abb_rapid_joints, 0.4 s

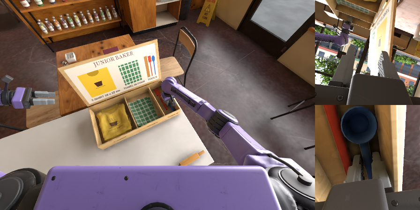R joints 49 8 117 54 -108 -97 44, 568 -79 24, 4 -6 -100, 45 -89 7, 18. L joints 74 88 84 64 11 -101 113, 447 525 266, 31 -81 -50, 88 44 -17, 40. Torso joints 837. Base. Head 0 60. Camera 116 0 776, 50 0 -87, 0 -100 0
T_ROB_R: MoveAbsJ [48.9,7.8,116.5,53.7,-108.4,-96.5,43.6], vmax, fine, tool0;
T_ROB_R: g_MoveTo 18.1;
T_ROB_L: MoveAbsJ [74.0,87.6,84.3,64.3,11.1,-101.0,113.2], vmax, fine, tool0;
T_ROB_L: g_MoveTo 40.1;
Set_torso [837.0];
Set_base [0.0,0.0,0.0];
Set_head [0.0,60.3];

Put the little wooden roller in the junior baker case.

T_ROB_R: MoveAbsJ [49.2,8.3,116.7,55.2,-107.5,-98.2,44.8], vmax, fine, tool0;
T_ROB_L: MoveAbsJ [74.0,87.7,84.2,64.4,11.1,-101.0,113.1], vmax, fine, tool0;
Set_head [0.0,60.1];
